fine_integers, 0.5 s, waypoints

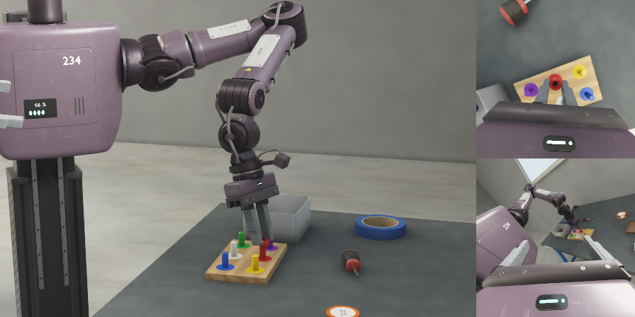R 323 -114 351, -12 98 -18, 92 4 -39, 110. L 380 348 60, 24 13 -96, 46 -89 0, 24. Camera 1751 -263 575, -90 37 -23, 38 93 0
32345,-11368,35134,-14565,-10867,-7488,11000,37951,34787,6005,-29584,-7276,-4157,2383

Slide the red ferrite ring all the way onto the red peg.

32336,-11379,35132,-14559,-10873,-7497,11000,37915,34796,4812,-29589,-7271,-4161,128
